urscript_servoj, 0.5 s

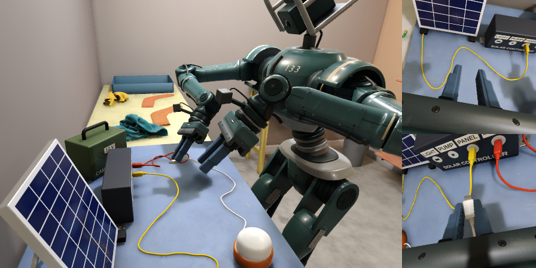R joints 81 30 -97 122 -148 66 101, 459 8 93, 63 37 -68, 19 -93 -33, 17. L joints 82 76 -72 133 -114 69 48, 458 261 205, 66 -14 -74, -21 -98 -1, 25. Torso joints 380. Base. Camera 639 756 490, -30 -87 -38, -95 32 2
servoj([1.4125, 0.5273, -1.6940, 2.1303, -2.5835, 1.1570, 1.7709]) # right
rq_move(216) # right
servoj([1.4386, 1.3324, -1.2532, 2.3173, -1.9974, 1.2090, 0.8303]) # left
rq_move(197) # left
set_torso([0.380])
set_base([0.000, 0.000, 0.0000])

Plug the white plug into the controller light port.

servoj([1.4568, 0.0337, -1.7121, 1.5881, -2.4804, 1.4589, 1.7417]) # right
rq_move(255) # right
servoj([1.4399, 1.3322, -1.2523, 2.3172, -1.9954, 1.2096, 0.8298]) # left
set_base([0.000, 0.000, -0.0001])
